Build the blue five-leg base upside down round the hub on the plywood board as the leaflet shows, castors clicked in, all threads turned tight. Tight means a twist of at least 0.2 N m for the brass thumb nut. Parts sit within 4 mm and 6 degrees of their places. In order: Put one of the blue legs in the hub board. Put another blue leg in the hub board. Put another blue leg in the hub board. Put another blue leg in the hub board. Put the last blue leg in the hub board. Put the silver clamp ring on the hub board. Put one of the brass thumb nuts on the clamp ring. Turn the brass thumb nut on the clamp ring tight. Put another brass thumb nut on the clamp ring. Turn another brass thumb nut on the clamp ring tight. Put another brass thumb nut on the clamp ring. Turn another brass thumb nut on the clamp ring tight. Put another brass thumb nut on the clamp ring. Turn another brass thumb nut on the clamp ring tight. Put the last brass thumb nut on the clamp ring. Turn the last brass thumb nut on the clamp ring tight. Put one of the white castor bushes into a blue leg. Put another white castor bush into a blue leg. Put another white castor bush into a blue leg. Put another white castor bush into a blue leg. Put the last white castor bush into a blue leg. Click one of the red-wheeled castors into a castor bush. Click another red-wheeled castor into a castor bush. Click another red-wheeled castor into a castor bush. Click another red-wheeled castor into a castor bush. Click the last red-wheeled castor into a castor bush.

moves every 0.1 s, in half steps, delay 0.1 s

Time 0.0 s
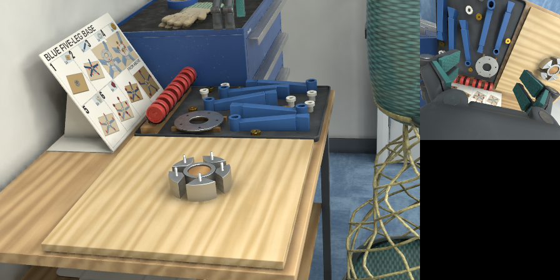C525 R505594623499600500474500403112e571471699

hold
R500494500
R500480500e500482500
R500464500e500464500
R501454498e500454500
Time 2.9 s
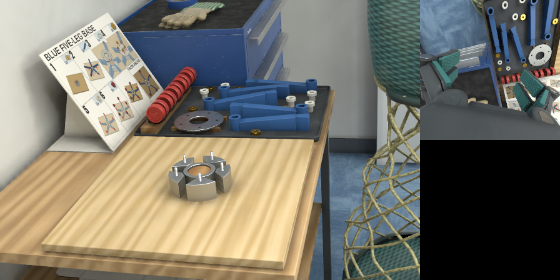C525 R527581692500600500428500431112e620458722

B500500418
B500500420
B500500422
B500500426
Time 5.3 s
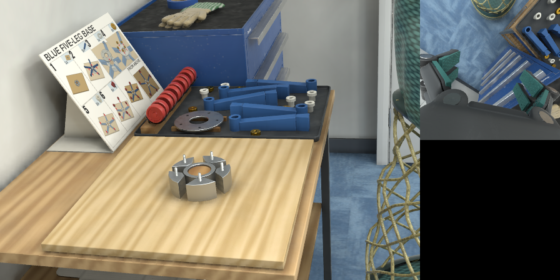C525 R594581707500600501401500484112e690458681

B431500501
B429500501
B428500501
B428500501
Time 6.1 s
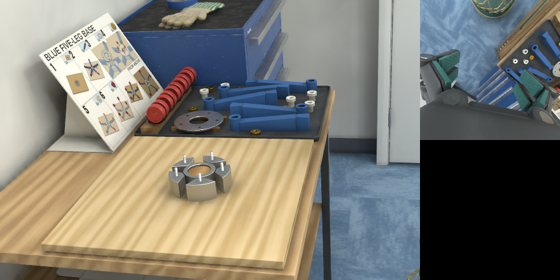C525 R603581648500600501401500483112e699458622

B445500501
B451500501
B458500501
B465500500
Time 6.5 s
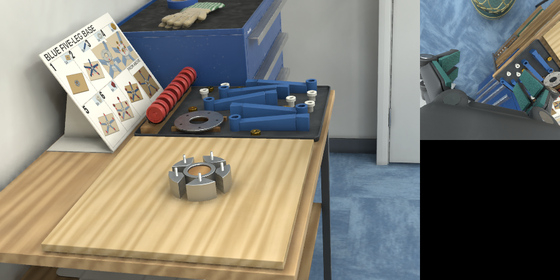C525 R607581625500600501401500483112e703458599

B473500500
B481500500
B489500500
B497500501
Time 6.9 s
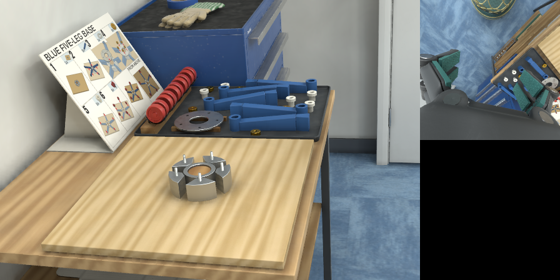C525 R609581615500600501401500483112e705458587

B500500507
B500500515
B501500523
R498498496 B501500531
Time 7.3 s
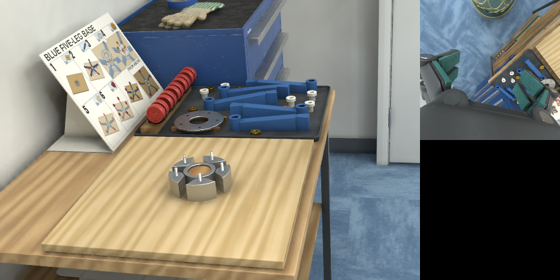C525 R605581613500600501402500480112e703458587

B500500539
B500500546
R497500498 B501500553
R497500498 B500500559
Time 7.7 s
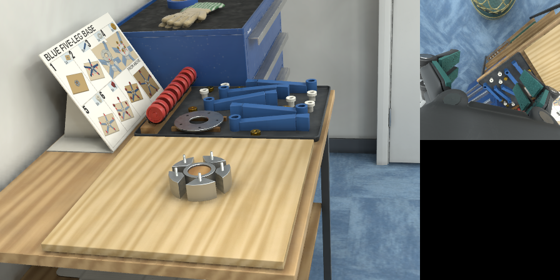C525 R590581605500600501405500468112e692458591

B500500565
B500500570
B500500574
B500500578
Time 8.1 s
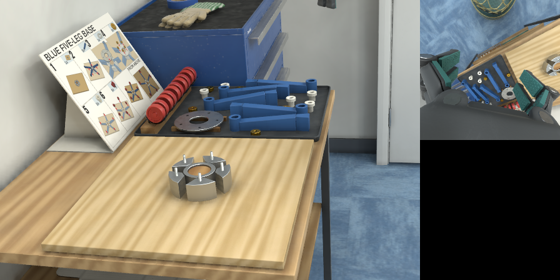C525 R569581589500600501413500450112e672458595

B500500581
B500500582
R499500497 B500500583
B500500583
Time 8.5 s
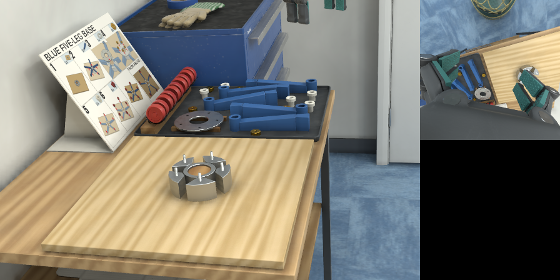C525 R548581563500600501428500430112e646458595

B500500583
B500500581
B500500578
B500500575
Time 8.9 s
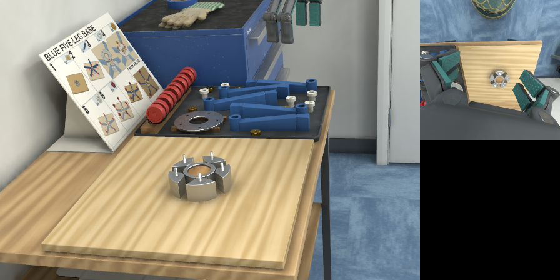C525 R533581533500600501447500415112e621458588

B500500571
B500500566
R502498501 B500500561
B500500555
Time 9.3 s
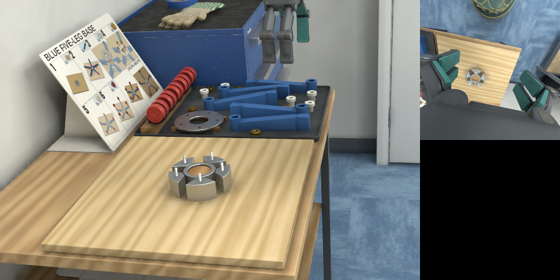C525 R527581506500600501466500406112e601458577

B500500548
B500500541
R499500502 B500500533
B500500525
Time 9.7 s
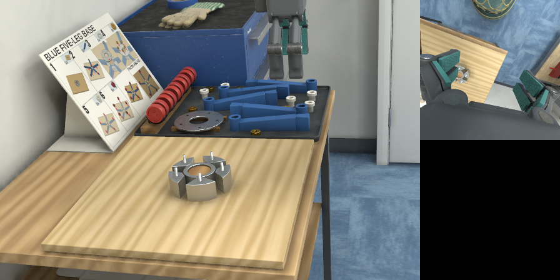C525 R526581487500600500480500402112e589458568

B500500517
R501500503 B500500509
hold
hold
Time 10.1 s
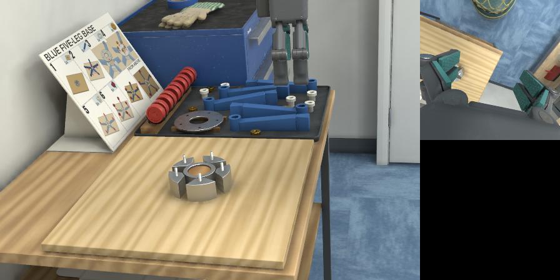C525 R526581482499600500484500401112e585458564

hold
hold
R500484514500500500460
R502472534500500500460
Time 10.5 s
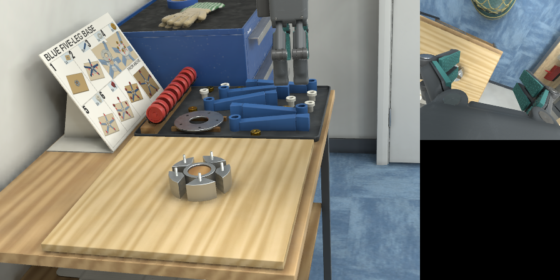C525 R526581482500600500484500401112e585458564

R503478570500500500460
R504498602500500500460e529502582
R504518618500502500466e525510591
R503536623e523514588
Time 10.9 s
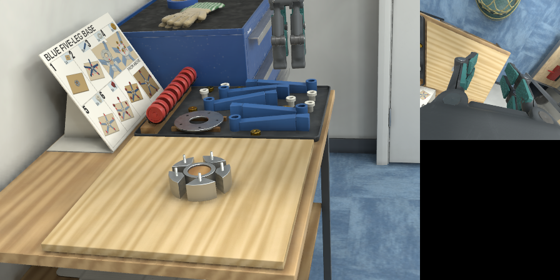C525 R527578500499600500484500401055e591457576

R505548619501502498500e518516577
R506556617501502498500e515520571
R505562616502504501500e514522568
R505566616502504501500e512524564
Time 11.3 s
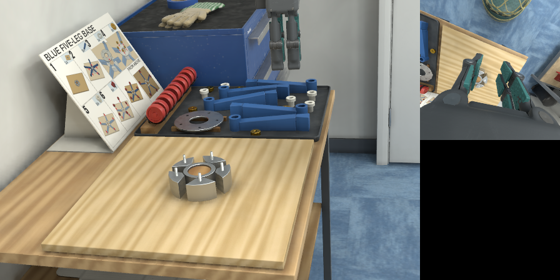C525 R528589525500600499482499402040e595461594

R506568615e508526559
R505570612503502499500e506528558
R504570609503504499500e505530555
R503572611e505532553
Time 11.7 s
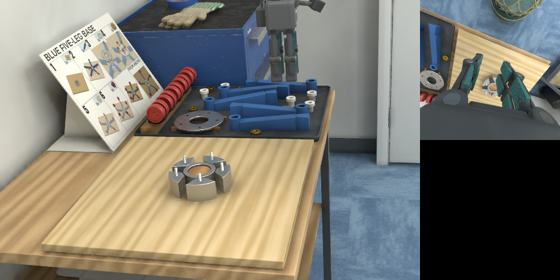C525 R529604550500600499480499402040e597467609

R503572611502502501500e505534553
R503572611502502501500e504536554
R503570611502502501500e503538552
R503572611503504499500e504540550
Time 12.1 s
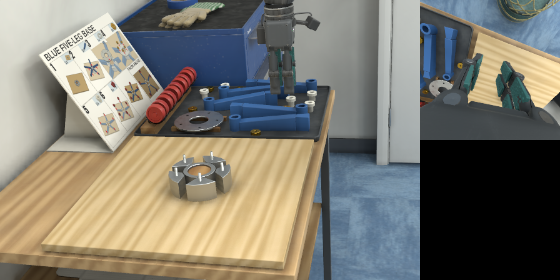C525 R530619574500600499478499402040e599475622

R503570611e506544551
R504568609e508544550
R502562598502502501500e506540544
R502556579e502536534
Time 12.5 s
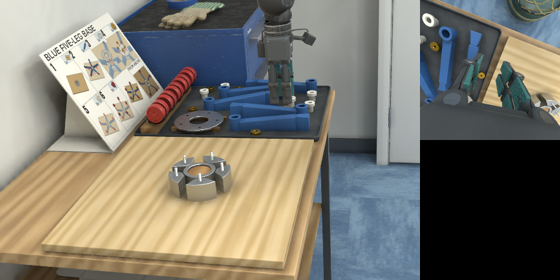C525 R531634598501600499476499403040e601486635

R500544552e493526519
R502532530e489516507
R500516512e491506499
Re495500497
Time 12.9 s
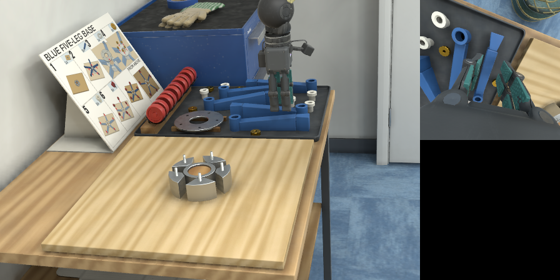C525 R532643608500600499476499403040e600492641

hold
hold
hold
R496500500
R492504502502498501500
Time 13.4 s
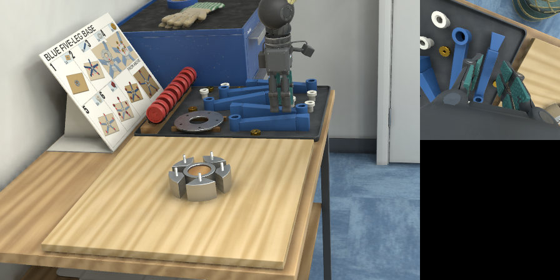C525 R532643608500600500476500403040e600492640

R493512503
R497522501
R498532499e477518499
R500538500e474522500
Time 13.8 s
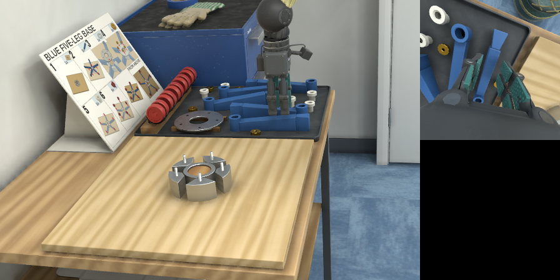C525 R530646608500600500476500403040e597494640

R500532500e476514497
R500522500e481510497
R501510498e491506499
hold
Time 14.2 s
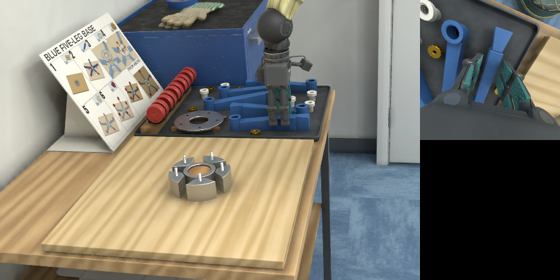C525 R530653608500600500476500403040e592497639

R500500500
hold
R500500500500500500460
hold
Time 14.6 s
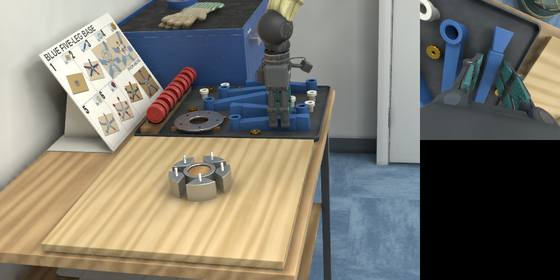C525 R530653609500600500476500403040e592497639

hold
hold
R499496497
R498478496
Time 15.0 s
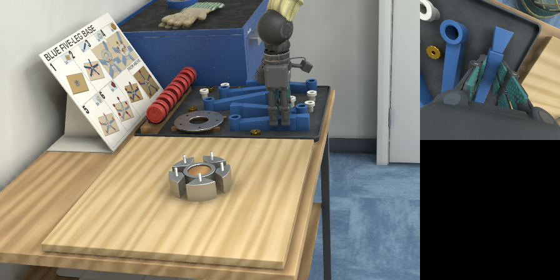C525 R530653609500600500476500403025e592498639

R491456492500502500500
R468440473500514500500e506474483
R442436449501530498500e480470461
R421440434501554498500e454464433
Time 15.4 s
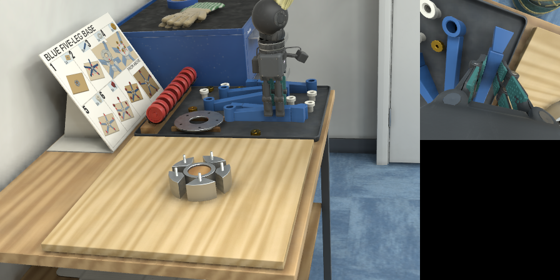C525 R526644605500600500469500405025e594494638

R410444425500572500500e440462415
R406448420502578501500e435466405
R405452419501580503500
R401460417499580502500
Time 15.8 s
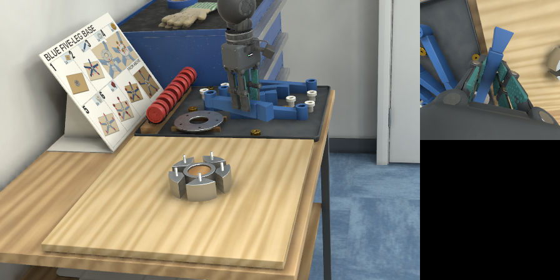C525 R506632588501600501425501434025e581486620

R400468415499578502500e433488396
R406486420499570502500e434502402
R418504432501558503500e438512411
R441530451501536503500
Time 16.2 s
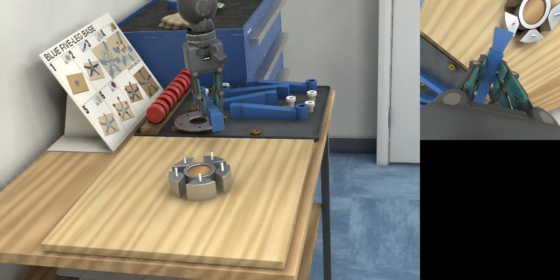C525 R486627571501600500401501483025e567483598

R464550470501516503500
R486552489
R497538498
R501518503
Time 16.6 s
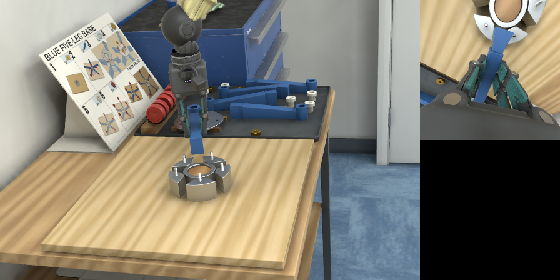C525 R478637565500600500400500496025e556490587

hold
hold
hold
R502498501
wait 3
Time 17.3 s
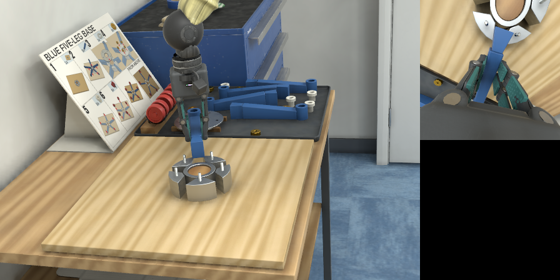C525 R479638566500600500400500495025e555491587

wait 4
R500498496499500497500
R499500490
R499500487499500494500
R499502490
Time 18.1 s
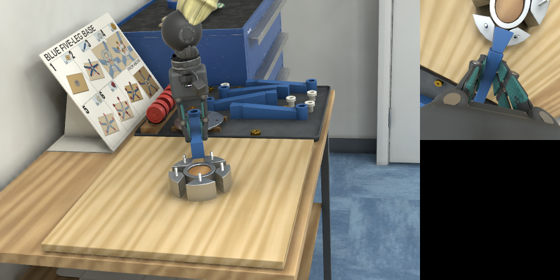C525 R479639564502600499400502495025e554491587

R500506496
R501510498e494510506
R500510500
R500510500
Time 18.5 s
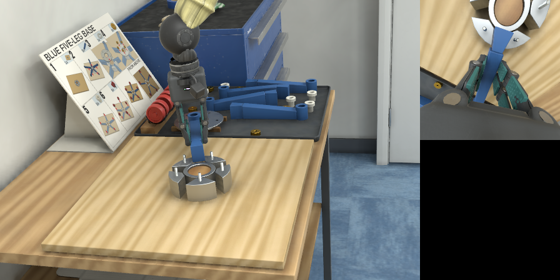C525 R478640563503600499400503495025e553493588

R501510498
R501510498
R500510500
R500510500
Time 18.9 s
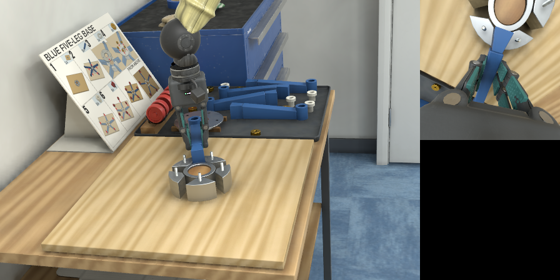C525 R478643563503600499400503495025e552495588

R500510500
R501508498
R501508498
R500510500
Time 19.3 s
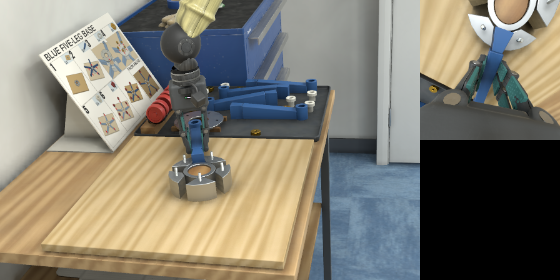C525 R478645563503600499400503495025e551496587

R500510500
R500510500
R500510500
R501510498
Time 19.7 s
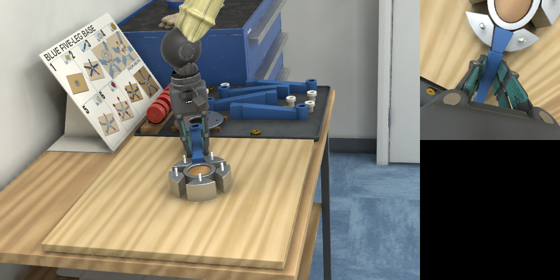C525 R478648563503600499400503495025e549498587

R501508498
R500506500
hold
hold
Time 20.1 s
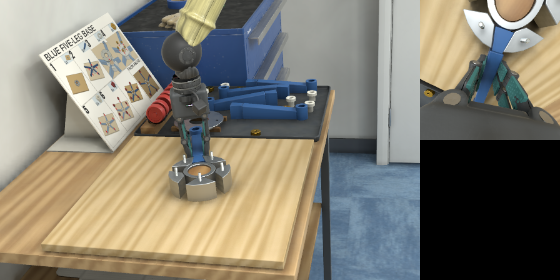C525 R478650563503600499400503495025e548499586

R501502498500500500510
R501502498500500500508
R500500500
hold
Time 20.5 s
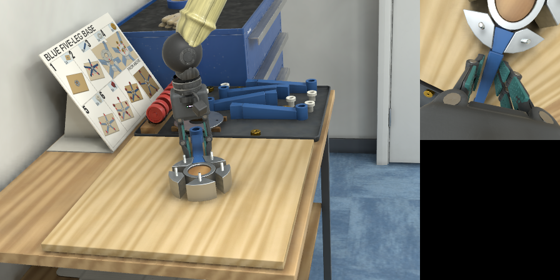C525 R478650563503600499400503495033e548499586

R500496500
R501480498
R502458501e520478513
R508444514
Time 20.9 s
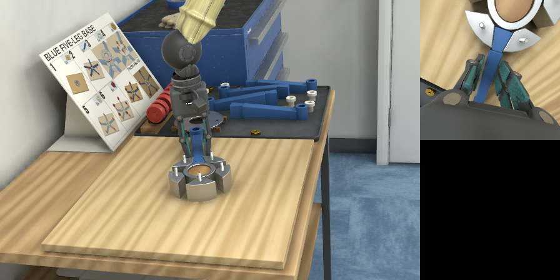C525 R478647563503600499400503495033e549498586

R516446534500498500500
R529454566498488499500
R542462595499478497500e559478582
R550472612500464500500e566488598
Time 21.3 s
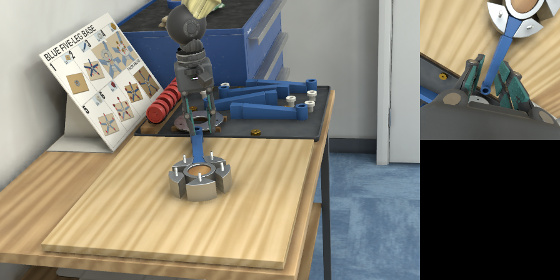C525 R483636574503600499401503489033e558491594

R553482619500454500500e571496604
R554488617500450500500e573504605
R551490617502450501500e577510603
R553496619502450501500e579518600
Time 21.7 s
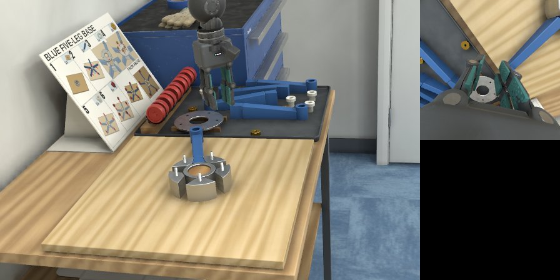C525 R494632599502600500410502456033e573489616

R555500620500450500500e584524596
R555502620500450500500e586530592
R555504620500450500500e588536589
R553508619500450500500e587540583
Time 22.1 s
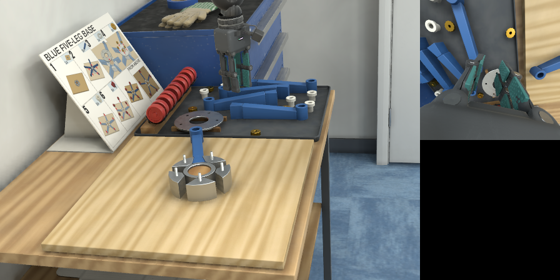C525 R506632625501600500432501426033e592495638

R551512617500450500500e587546576
R552516616502452501500e584550569
R552522613502456501500e579554562
R546528600500468500500e560550547
